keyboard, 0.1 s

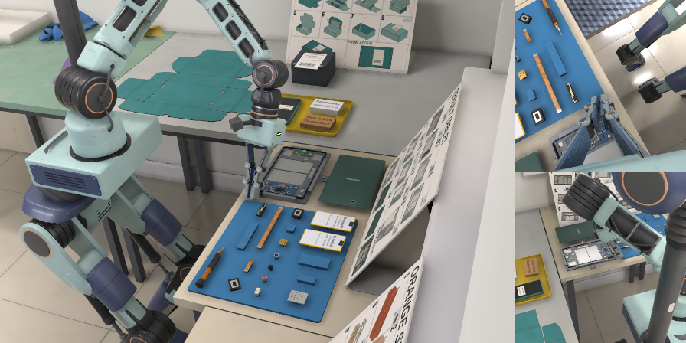R -77 834 1129, -22 92 -31, -82 0 58, 4. Base. Camera 1642, -4 57 82, 100 8 0

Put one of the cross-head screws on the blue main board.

> f2 w1 z3
